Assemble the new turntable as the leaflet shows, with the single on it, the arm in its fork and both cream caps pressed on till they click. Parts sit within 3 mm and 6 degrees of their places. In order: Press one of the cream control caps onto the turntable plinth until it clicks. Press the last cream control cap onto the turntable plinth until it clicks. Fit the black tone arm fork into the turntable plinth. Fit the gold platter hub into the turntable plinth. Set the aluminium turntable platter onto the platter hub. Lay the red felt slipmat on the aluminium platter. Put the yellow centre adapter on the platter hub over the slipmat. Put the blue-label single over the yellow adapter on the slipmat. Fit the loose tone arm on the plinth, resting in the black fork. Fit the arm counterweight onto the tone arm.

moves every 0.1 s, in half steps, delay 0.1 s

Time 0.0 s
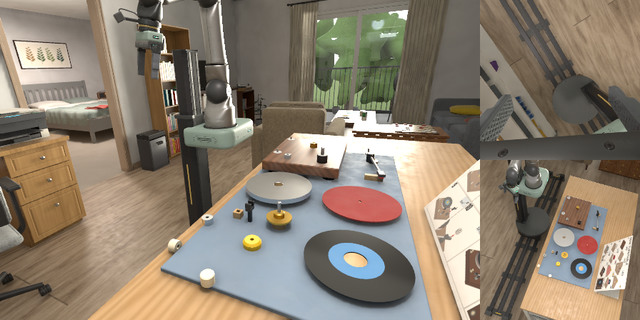C520 R426505469481598498438490578110e472430551

hold
B500495500
B500482500
B500467500
B500459500
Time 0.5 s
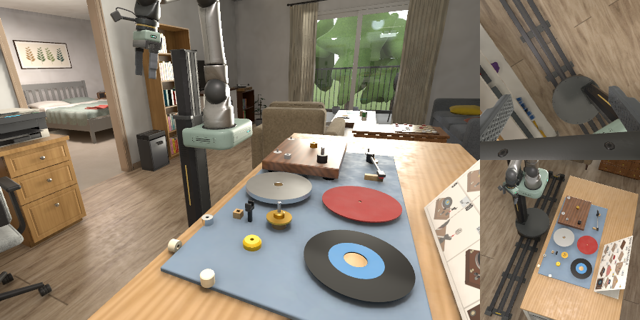C520 R423505462481598497438490578110e469430545

B500462500
B500474500
hold
hold
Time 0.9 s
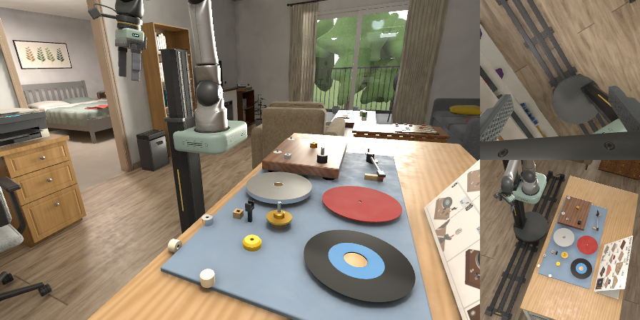C520 R417505451481598498438490578110e464430534

hold
hold
hold
hold
